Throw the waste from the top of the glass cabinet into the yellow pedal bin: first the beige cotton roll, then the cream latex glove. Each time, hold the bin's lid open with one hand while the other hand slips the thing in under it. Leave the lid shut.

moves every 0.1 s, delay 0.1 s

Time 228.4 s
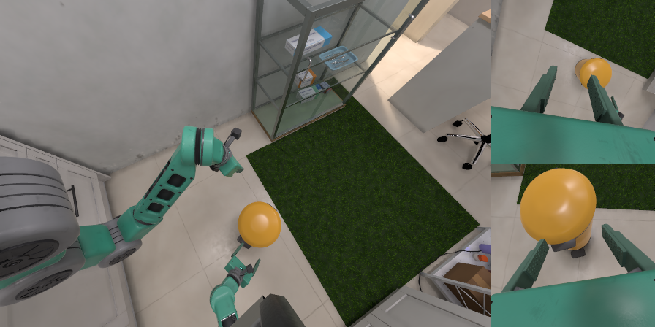C569 R508724224543575550575501433098e517621128 L492635307527594521561500421054e410623244

R533448494496504504500
R534448495497504504500
R533448495497503504500
R533448494496503504500
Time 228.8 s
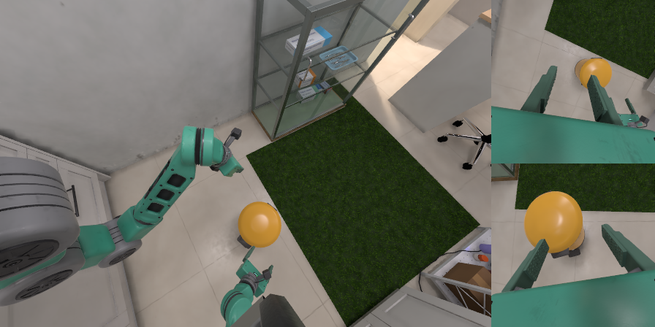C569 R521704222540581543572502430098e502612111 L492635307527594521561500421054e410623244

R533449494496503503500
R534449495496503503500
R534449494495503504500
R533448494495503504500
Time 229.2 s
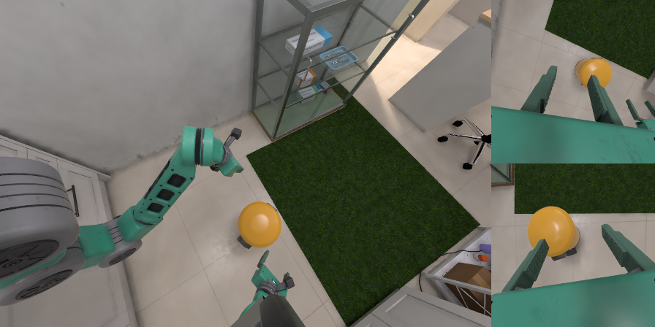C569 R534684220537585538569502427098e479608109 L492635307527594521561500421054e410623244

R533448494495503504500
R532449494495503504500
R533449494495503504500
R533449494495503504500
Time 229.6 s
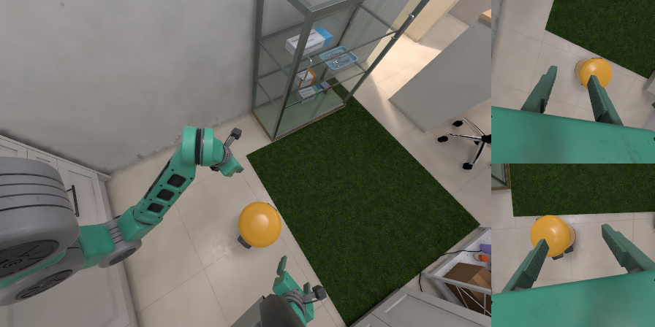C569 R546664217534589531566502425098e466611122 L492635307527594521561500421054e410623244

R533449494495503505500
R531452494495503505500
R528456495495503504500
R522465496496503503500e532511534
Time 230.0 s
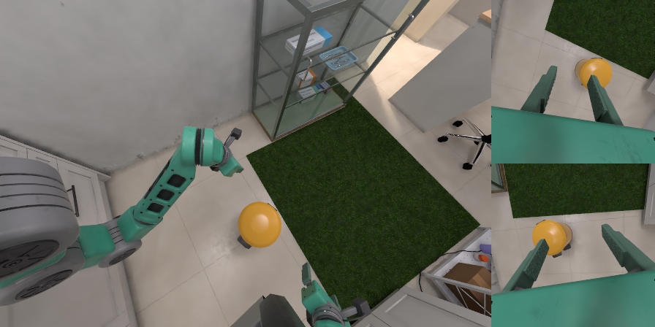C569 R558644215529592525563501422098e471618139 L492635307527594521561500421054e410623244

R516474497497502502500
R509486498
R504494500499501501500
hold
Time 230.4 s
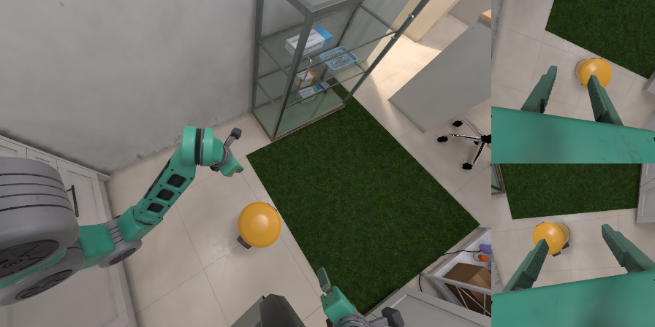C569 R564635214527594522561501421098e480621150 L492635307527594521561500421054e410623244

R500501500
hold
R500499500 L500499500
R500496500e500496500 L500496500e500495500
R500491500e500491500 L500491500e500490500
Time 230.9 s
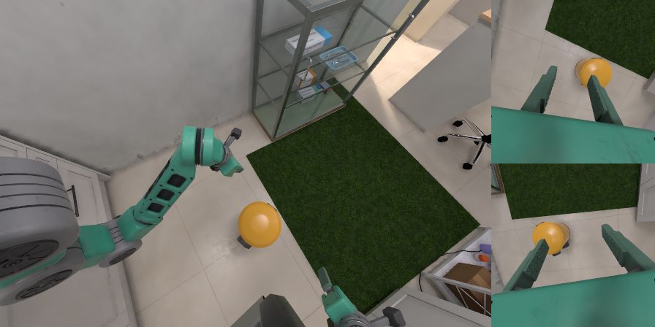C569 R564635214527594521561501421098e481621150 L492635307527594521561500421054e410623244

R500486500e500486499 L500486500e500485500
R500482500e500482500 L500482500e500481500
R500478500e501479500 L500477500e501478500
R500473500e502477501 L500473500e502476501
